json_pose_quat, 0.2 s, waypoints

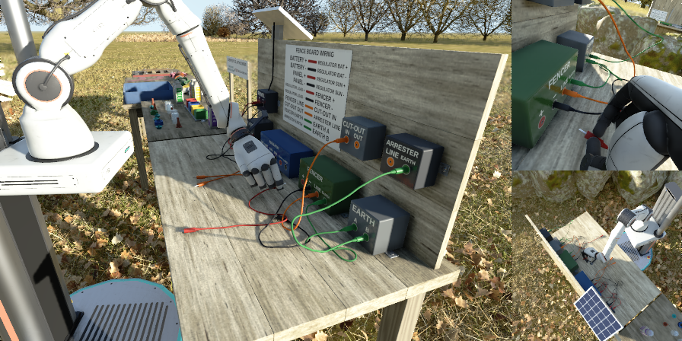R 651 68 29, 41 0 -91, 22 -97 10, 0, tips 29 53 155, 26 78 156, 9 65 88, -14 62 78, -32 60 71. Base. Camera 520 -806 495, 6 91 -42, 100 -7 0
{"arm": {"position": [0.651, 0.068, 0.029], "rotation": [0.027, 0.970, 0.121, 0.208], "gripper": 0.000, "thumb": [0.029, 0.053, 0.155], "index": [0.026, 0.078, 0.156], "middle": [0.009, 0.065, 0.088], "ring": [-0.014, 0.062, 0.078], "little": [-0.032, 0.060, 0.071]}, "base": [0.000, 0.000, 0.000]}

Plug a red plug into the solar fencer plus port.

{"arm": {"position": [0.670, 0.073, 0.028], "rotation": [0.028, 0.974, 0.152, 0.167], "thumb": [0.030, 0.065, 0.148], "index": [0.028, 0.069, 0.151], "middle": [0.009, 0.064, 0.088], "ring": [-0.014, 0.062, 0.079], "little": [-0.031, 0.060, 0.070]}}
